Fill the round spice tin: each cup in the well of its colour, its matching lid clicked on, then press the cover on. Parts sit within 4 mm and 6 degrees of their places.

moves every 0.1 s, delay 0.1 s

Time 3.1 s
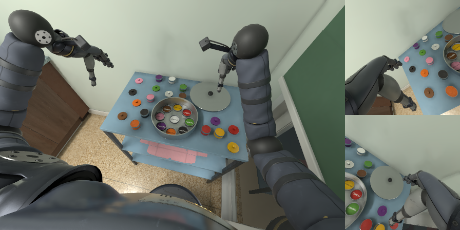C555 R543585356500600500526500596096t515488623i521606624m504606625r487607622l472604602e567597289 L425580359500600500473500404096t515512623i521394624m504394625r487393622l472396602e375580288

hold
B500500504
B500500513
B500500527
L498500499 B500500540
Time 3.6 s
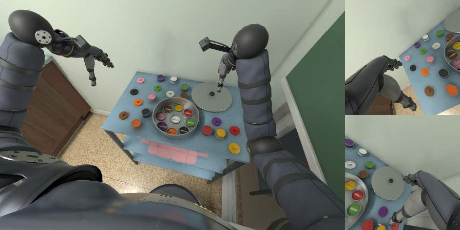C555 R543585356500600500526500596096t515488623i521606624m504606625r487607622l472604602e566597289 L425580359500600500473500404096t515512623i521394624m504394625r487393622l472396602e374580288

R497499500 B500500552
L498500499 B500500562
B500500569
R499500500 L499500499 B500500574
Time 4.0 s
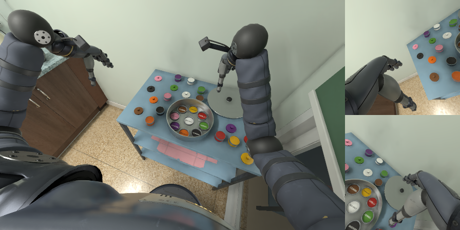C555 R543585356500600500526500596096t515488623i521606624m504606625r487607622l472604602e567597289 L425580358500600500473500404096t515512623i521394624m504394625r487393622l472396602e375580288

B500500577
B500500578
B500500575
B500500570
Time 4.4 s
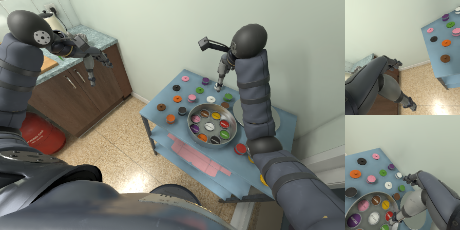C555 R543585357500600500526500596096t515488623i521606624m504606625r487607622l472604602e567596289 L425580358500600500473500404096t515512623i521394624m504394625r487393622l472396602e375580287

B500500564
B500500555
R502500499 L502499500 B500500544
B500500531
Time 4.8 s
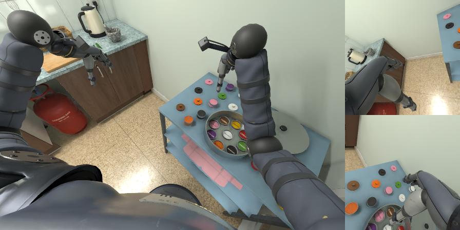C555 R543585357500600500526500596096t515488623i521606624m504606625r487607622l472604602e567597289 L425580358501600500473500404096t515512623i521394624m504394625r487393622l472396602e375580288

B500500518
R502500500 L502500500 B503500506
R502500499 L502500501 B514500500
B529500499
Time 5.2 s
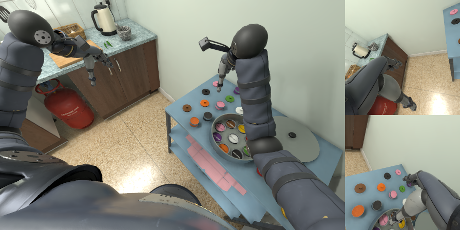C554 R543585357500600500526500596096t515488623i521606624m504606625r487607622l472604602e567597291 L425580359500600501473501404096t515512623i521394624m504394625r487393622l472396602e375580289

B542500499
R502504507 B546500499
L501502504 B541500498
B528500499
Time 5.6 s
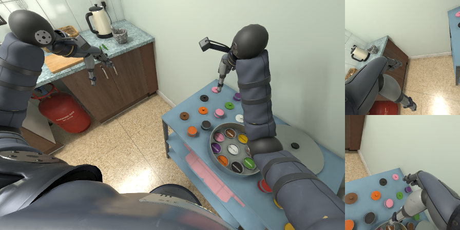C555 R543586356500600499526501596096t515488623i521606624m504606625r487607622l472604602e567597287 L425581358500600499473499404096t515512623i521394624m504394625r487393622l472396602e375580286

B511500498
B501500493
B498500484
B499500472
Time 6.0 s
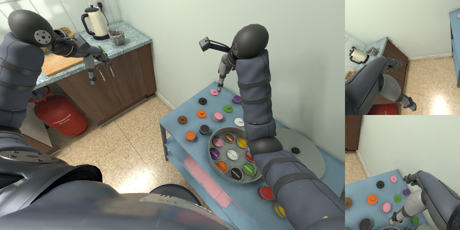C554 R543585357500600500526500597096t515488623i521606624m504606625r487607622l472604602e568597290 L425580359500600500473500404096t515512623i521394624m504394625r487393622l472396602e376580289

R503502504 L503502504 B500500461
R504503505 L504502505 B500500452
L503500501 B500500444
L501498497 B500500436
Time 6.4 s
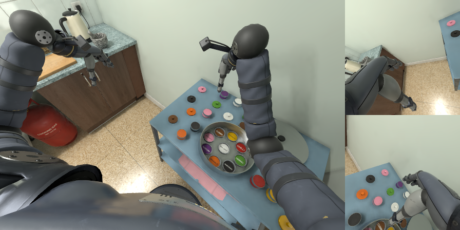C555 R544586356500600500526500596096t515488623i521606624m504606625r487607622l472604602e567597288 L426581358500600500473500404096t515512623i521394624m504394625r487393622l472396602e375580287

R501498496 B500500430
Re504499500 B500500425
B500500422
L501500501 B500500419
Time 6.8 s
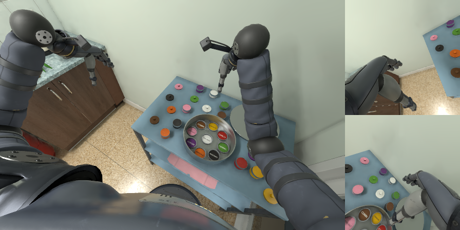C555 R544585356500600500526500597096t515488623i521606624m504606625r487607622l472604602e568596289 L426580359500600500473500404096t515512623i521394624m504394625r487393622l472396602e375580288

B500500418
B500500419
B500500421
B500500425
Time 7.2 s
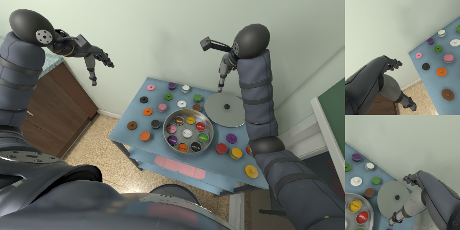C554 R544585356500600500526500596096t515488623i521606624m504606625r487607622l472604602e568596289 L426580359500600500473500404096t515512623i521394624m504394625r487393622l472396602e375580289

B500500430
B500500436
B500500444
R499500499 B500500452
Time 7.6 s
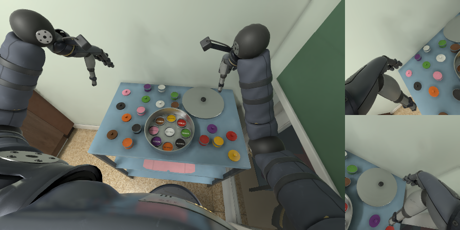C555 R544585356500600500526500596096t515488623i521606624m504606625r487607622l472604602e568596289 L426580359500600500473500404096t515512623i521394624m504394625r487393622l472396602e375580288

L499500499 B500500462
R498500500 B500500472
B500500483
R498499501 L498500499 B500500492
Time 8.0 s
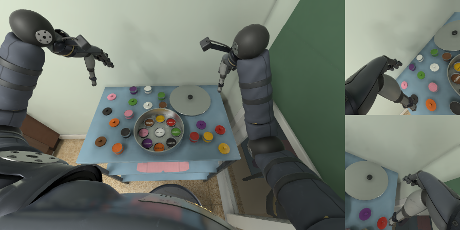C555 R543585356500600500526500596096t515488623i521606624m504606625r487607622l472604602e568596289 L426580359500600500473500404096t515512623i521394624m504394625r487393622l472396602e375580288

hold
hold
hold
hold
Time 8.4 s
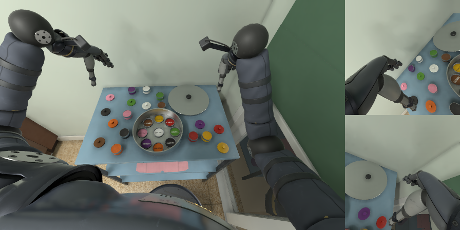C555 R543585356500600500526500596096t515488623i521606624m504606625r487607622l472604602e568596289 L425580358500600500473500404096t515512623i521394624m504394625r487393622l472396602e375580288

hold
R500498500 L500498500
R500492500e500492500 L500492500e500492500
R500483500e500483500 L500483500e500483500
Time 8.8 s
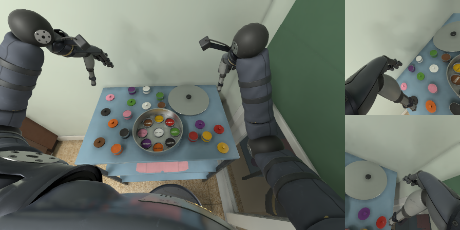C555 R543585356500600500526500596096t515488623i521606624m504606625r487607622l472604602e568596289 L425580358500600500473500404096t515512623i521394624m504394625r487393622l472396602e375579288

R500476499e500477501 L500475499e500477501
R500474499e500476502 L500473499e500475502
R500476499e500477501 L500476500e500477501
R500478500e500478500 L500478500e500478500
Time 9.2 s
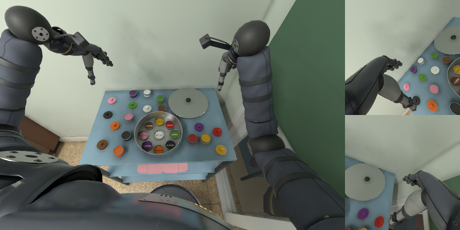C554 R543583357500600500526500596096t515488623i521606624m504606625r487607622l472604602e568595290 L425578359500600500473500404096t515512623i521394624m504394625r487393622l472396602e375579289

R500479500e500479500 L500479500e500479500
R500481500e500480499 L500481500e500480499
R500486500e500484497 L501487500e501484497
hold
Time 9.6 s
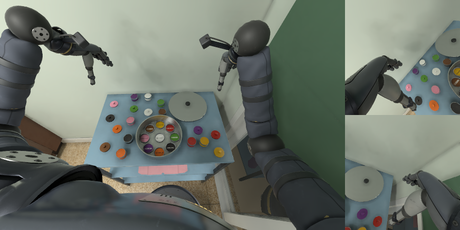C555 R543584357500600500526500596096t515488623i521606624m504606625r487607622l472604602e568596290 L425580359500600500473500404096t515512623i521394624m504394625r487393622l472396602e375579288

hold
R501501500 L500500500
hold
hold
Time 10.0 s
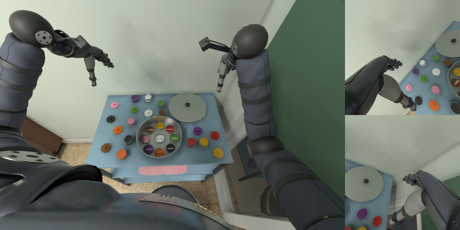C555 R543585356500600500526500596096t515488623i521606624m504606625r487607622l472604602e568596289 L425580358500600500473500404096t515512623i521394624m504394625r487393622l472396602e375580288

hold
Li499500500m500510500r500504501
Li497500500m500534493r500524499l501512505
Li495500500m501555471r501558481l504543504
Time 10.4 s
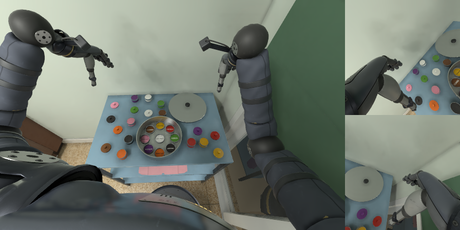C554 R543585356500600500526500596096t515488623i521606624m504606625r487607622l472604602e568596289 L425580359500600500473500404096t515512623i520394624m504407625r488401622l472398604e375580288

Li495500500m502550457r502560455l507563481
Lm502528461r503539449l506551456
Lm501508479r501512466l503523456
Lm501503492r501501488
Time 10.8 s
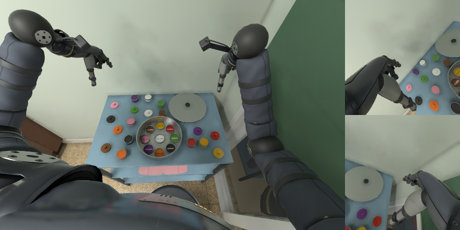C555 R543585356500600500526500596096t515488623i521606624m504606625r487607622l472604602e568596289 L425580359500600500473500404072t515512623i515395624m506456580r490460572l479463569e375580288

Lm500500495r500500497l500499494
Lm500500496r500500498l501500498
Lr500500498l501500498
L500505503500499500500t500494502i500512502r500499497l500499498
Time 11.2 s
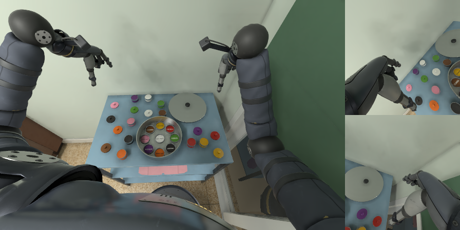C555 R543585356500600500526500596096t515488623i521606624m504606625r487607622l472604602e568596289 L425580359500600500473500404072t515512623i515395624m506456575r490461568l479462561e375580288

L500517510500497500500t500488502i500517502
L501530518500495500500t500489501i500516501
L501540525500493500500t500489500i500511500
L501545529500491500500t500491499i500504500
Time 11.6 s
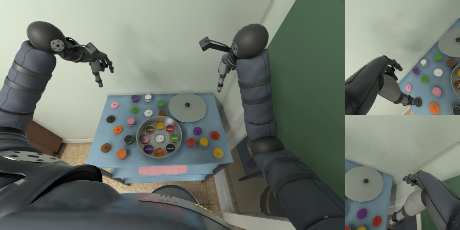C554 R543585357500600500526500596096t515488623i521606624m504606625r487607622l472604602e568596289 L425591366500600500480500402050t515500625i515413625m506456575r490460566l479461560e377584288

L502547530500491500500t500490500i500504500
L502547529501491500500t500492500i501511499m500500499r500500499l500500499
L502547529501491501500t500499500i500501500r500500499
L501547529501491501500t500493500i500506500
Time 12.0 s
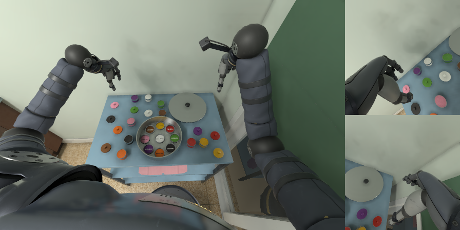C555 R543585356500600500526500596096t515488623i521606624m504606625r487607622l472604602e568596289 L426612378500600499493499400036t515490625i516421625m506456574r490460566l478461559e384593291

L501547529501491500500t500499500i500495500r500500501l501500500
L501547530501491500500i500497500m500500501r500500501
L502547530500491500500t500502500
L502546530501491500500
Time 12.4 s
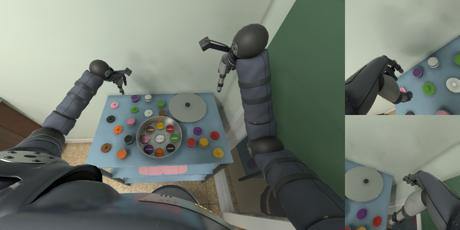C555 R543585356500600500526500596096t515488623i521606624m504606625r487607622l472604602e568596289 L426632391500600499506499400037t515489625i515417625m506457574r490460566l479461559e394601295

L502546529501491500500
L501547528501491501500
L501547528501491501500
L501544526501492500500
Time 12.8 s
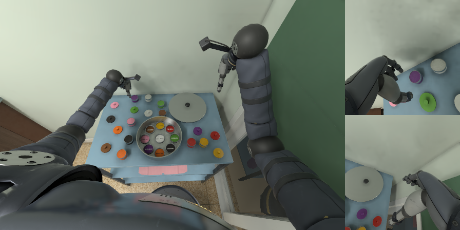C555 R543585356500600500526500596096t515488623i521606624m504606625r487607622l472604602e568596289 L427652403500600499519499402038t515489625i515417625m506456575r490460566l479461559e407605302

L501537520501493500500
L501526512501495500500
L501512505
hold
